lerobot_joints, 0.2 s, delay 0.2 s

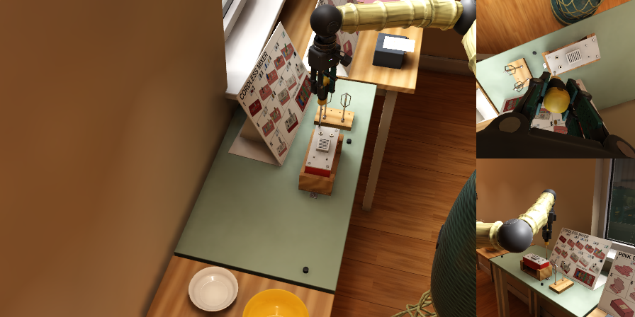R joints 106 68 88 113 -76 -101 -105, 632 -375 278, -5 3 -100, 48 88 0, 31. Torso joints 627. Base. Camera 286 888 1393, 31 -60 -74, -91 -42 -4
{"j1.pos": 106.5, "j2.pos": 68.4, "j3.pos": 88.3, "j4.pos": 112.8, "j5.pos": -75.7, "j6.pos": -101.0, "j7.pos": -105.4, "grip.pos": 27, "t1.pos": 626.7, "forward.pos": 0.0, "left.pos": 0.0, "turn_left.pos": 0.0}

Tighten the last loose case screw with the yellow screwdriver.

{"j1.pos": 108.0, "j2.pos": 69.5, "j3.pos": 86.5, "j4.pos": 113.6, "j5.pos": -75.7, "j6.pos": -98.0, "j7.pos": -57.6, "grip.pos": 19, "t1.pos": 626.2, "forward.pos": 0.1, "left.pos": 0.0, "turn_left.pos": 0.0}
